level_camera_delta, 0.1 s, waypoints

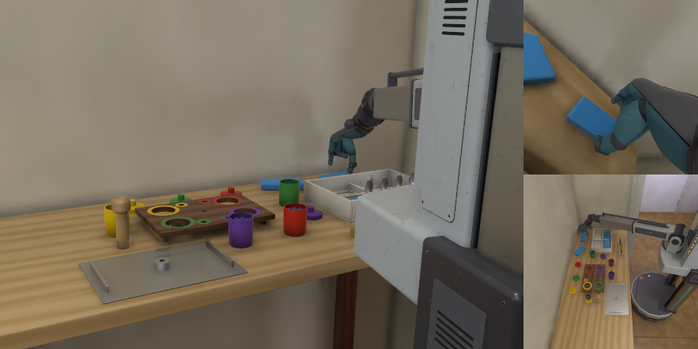R 237 414 1655, -2 100 3, -57 -4 82, 43, tips 15 5 122, 15 90 122, 7 36 87, -8 31 78, -18 32 70. Base. Camera 464, 0 26 97, 100 -2 0

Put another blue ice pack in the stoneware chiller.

R500515500499500499499t499500500i500498500m500500500r500500499l500500500 B500501500
